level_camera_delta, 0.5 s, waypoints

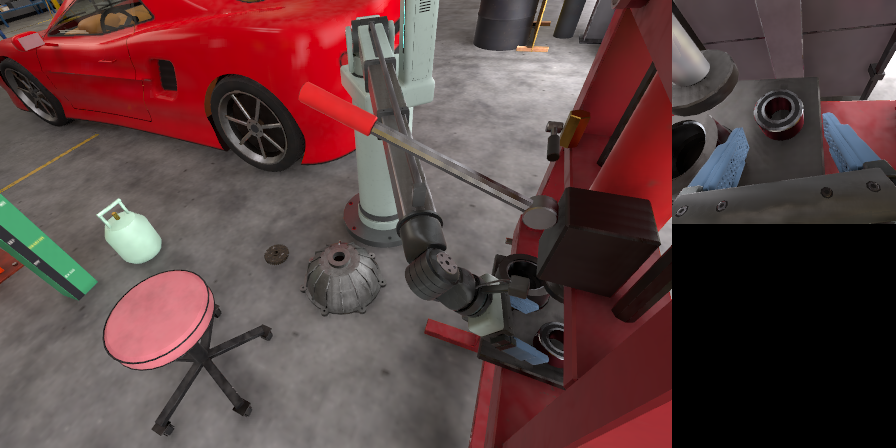R 279 566 262, 79 57 -21, -25 0 -97, 85. Camera 628, -8 71 70, 99 11 0

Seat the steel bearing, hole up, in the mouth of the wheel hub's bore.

R554537494500505500500
